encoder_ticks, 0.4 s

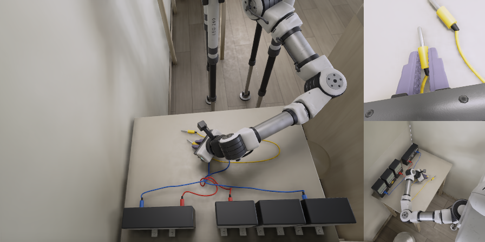R joints -32 70 92 99 74 74 67, 631 -278 18, -39 -50 -77, -79 62 0, 12. Torso joints 687. Base. Camera 949 -243 782, -49 -10 -87, 4 99 -14
1680,2841,3089,3171,2895,2885,2809,12,687,0,0,2048

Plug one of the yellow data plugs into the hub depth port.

1683,2878,3057,3212,2909,2832,2653,0,687,0,0,2048
